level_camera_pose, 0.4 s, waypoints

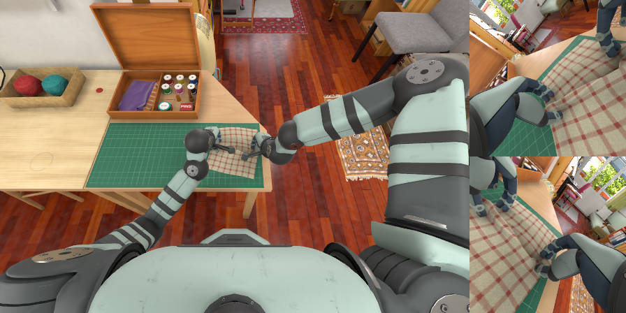R 72 603 344, -21 98 2, 2 -2 100, 18, tips 13 25 104, 19 53 105, 6 58 104, -9 34 54. L -65 602 366, 11 99 0, -2 0 -100, 30, tips 12 -18 104, 20 -61 105, 5 -60 105, -8 -33 56. Base. Head 0 62. Camera 1367, 0 88 47, 100 0 0
R518651336479598502502498600018t500500500i500500500m500500500r500500500 L484651342511599500498500400030t500500500i500500500m500500500r500500500 B500500500 E500500

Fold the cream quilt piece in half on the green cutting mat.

R518652337479598502502499600000t504533485i498483494m499484494r500500498 L484651340511599499498499400011t500488500i500512500m500503501
